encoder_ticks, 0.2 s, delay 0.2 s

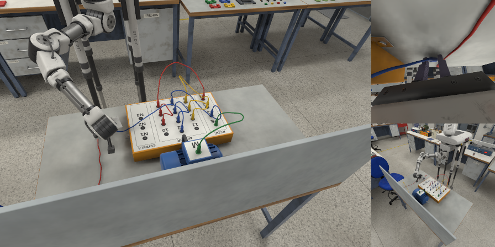R joints 38 98 -117 78 123 -104 16, 684 -55 17, -67 -8 -74, 24 -96 -11, 24. Torso joints 607. Base. Camera 1361 56 746, -63 23 -74, 29 96 5
2482,3163,718,2935,3452,863,2233,24,607,0,0,2048

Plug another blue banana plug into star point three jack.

2483,3163,718,2935,3452,864,2233,0,607,0,0,2048
